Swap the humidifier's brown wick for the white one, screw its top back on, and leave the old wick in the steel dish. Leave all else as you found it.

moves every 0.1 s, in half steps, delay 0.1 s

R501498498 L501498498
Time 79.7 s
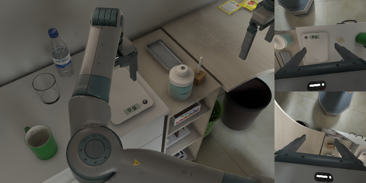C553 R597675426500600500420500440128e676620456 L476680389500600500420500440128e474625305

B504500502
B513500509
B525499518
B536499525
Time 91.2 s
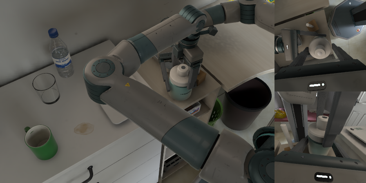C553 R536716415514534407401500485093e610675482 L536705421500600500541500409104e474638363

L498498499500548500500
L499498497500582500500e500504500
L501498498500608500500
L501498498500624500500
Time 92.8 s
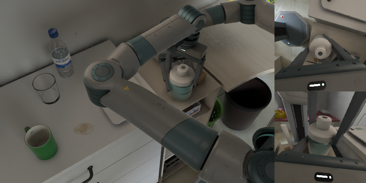C553 R536716416514534407401500485093e610675483 L535705421500600500424500565104e473641363

L501498498500630500500
L501498498500630500500
L501500498500632500500e498504499
L499500497500632500500
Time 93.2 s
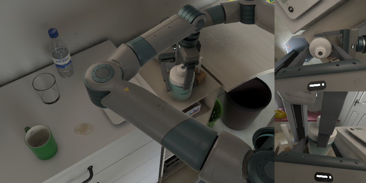C553 R536716415514534407401500485093e610675483 L535705421500600500494500600104e474642363

L499498497501632498500
L501498496501630498500
L501498498501630498500
L501498498502632501500
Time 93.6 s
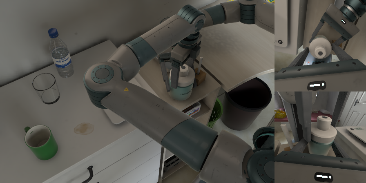C553 R536716416515534407401500485093e610675482 L535705421501600500567500574104e474643363

L501498498502632501500e502498501
L499498497502632501500
L499498497500630500500
L499498497500622500500
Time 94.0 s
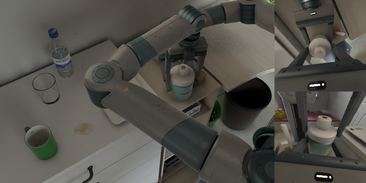C553 R536716416514534407401500485093e610675482 L535705421500600500600500503104e474643363

L501498498500606500500
L501498498500578500500
L501498498500544500500
hold
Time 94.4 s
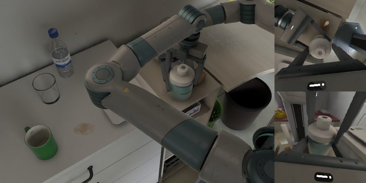C553 R536716416514534407401500485093e610675482 L535705421500600500584500446104e474644364

L499500497
L499500497500500500460
L499498497500498500460
L502498497500498500460
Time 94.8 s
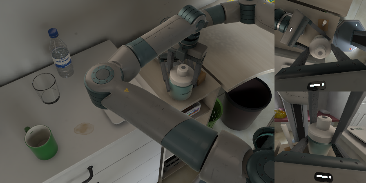C553 R536716416515534407401500485093e610675482 L535705421500600500582500443093e474644364

L502498497500500500490
L499498497500482500490
L501498498500452500490
L499498497500418500500
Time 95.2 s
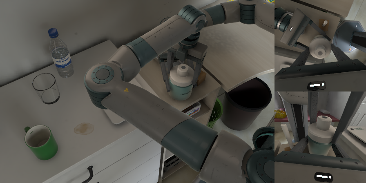C553 R536716416515534407401500484093e610675482 L535705421500600500585500448093e474644364

L499498497500392500500
L499498497500376500500e498496499
L499496497500370500500
L499496497500368500500
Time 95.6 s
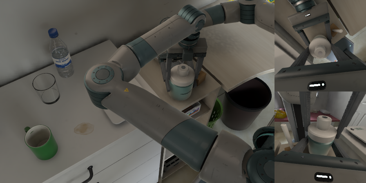C553 R536716416515534407401500484093e609675482 L535705421500600500600500510093e474644363

L499496497500368500500
L499496497500368500500
L499496497500368500500e500494500
L499496497500368500500
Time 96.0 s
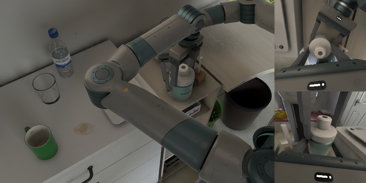C553 R536716416515534407401500484093e609675482 L535704421501600500563500578093e474643363

L499496497499368502500
L499496497499368502500
L499496497499368502500e500492500
L501496496500368500500
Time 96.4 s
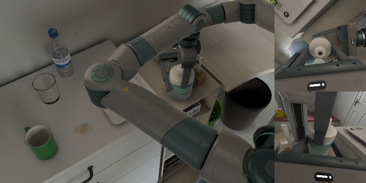C553 R536716416515534407401500484093e609674482 L536704421500600500488500599093e474642363

L499496494500368500500
L499496494500368500500
L499496494499368502500e500492500
L501496496497368501500
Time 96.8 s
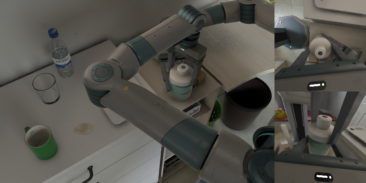C553 R536716416515534407401500484093e609675482 L535704421500600501420500560093e473641363

L501496496497368501500
L501496496498368499500
L500496493500368500500e502492501
L502496494500368500500
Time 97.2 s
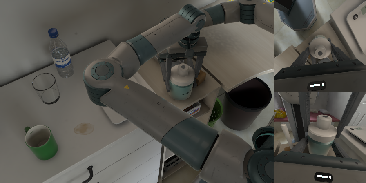C553 R536716416515534407401500484093e610675482 L535704421500600501401500485093e474640363

L502496494498368499500
L501494496498368499500e503488502
L501494496498368499500
L501494496498368499500
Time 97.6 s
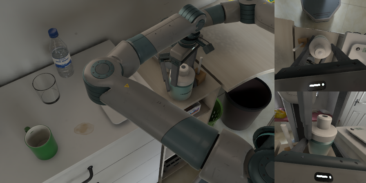C553 R536716416515534407401500484093e610675482 L535704421500600500442500418093e474639363

L502492494500368500500
L501492496500378500500
L502490497500394500500
L502488497500422500500
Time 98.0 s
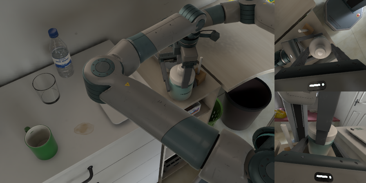C553 R536716415515534407401500484093e610675483 L535704421500600500515500401093e474637363

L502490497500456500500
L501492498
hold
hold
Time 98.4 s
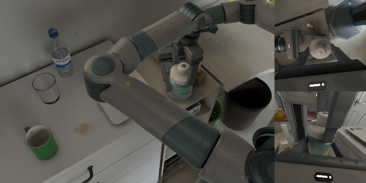C553 R536716415514534407401500485093e610675482 L535702421500600500541500409093e474635363

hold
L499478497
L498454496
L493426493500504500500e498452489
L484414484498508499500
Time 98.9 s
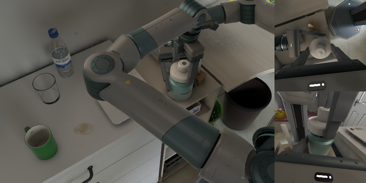C553 R536716415515534407401500485093e610675482 L535698421500600500541500409094e474633363

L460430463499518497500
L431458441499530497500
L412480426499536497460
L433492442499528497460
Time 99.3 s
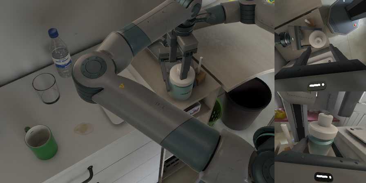C553 R536716416514534407401500485093e610675482 L527687414501600500529500404083e470626355

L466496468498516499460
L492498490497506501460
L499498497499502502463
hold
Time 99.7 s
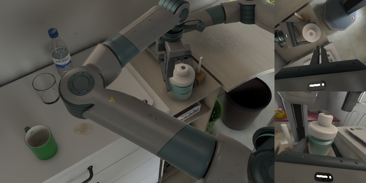C553 R536716416515534407401500485093e610675482 L521686409502600499519499402000e464628346

hold
hold
L516498508503500499540
L534498521507500497540
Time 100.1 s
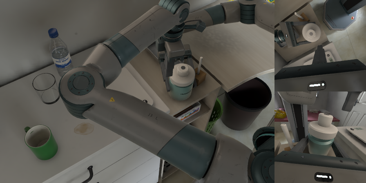C553 R536716416515534407401500485093e610675482 L520686409501600499519499402000e464628346

L555496537511500498540
L566496545514500497540
L563496543514500497540
L551496532511500498537
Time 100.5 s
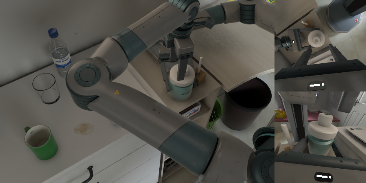C553 R536716416515534407401500485093e610675482 L530686415503600506519505402092e467628352

L531498519
hold
hold
hold
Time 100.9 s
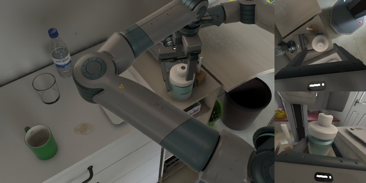C553 R536716416515534407401500485093e610675482 L535686419503600509519508402116e470628356

hold
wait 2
L501524498
L502550501
L503572502
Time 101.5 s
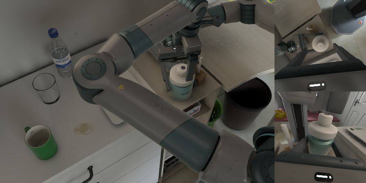C553 R536716416514534407401500485093e610675482 L535688419503600509519508402116e470628356

L504574505502500501490
L502564504
L501550503
L502528501
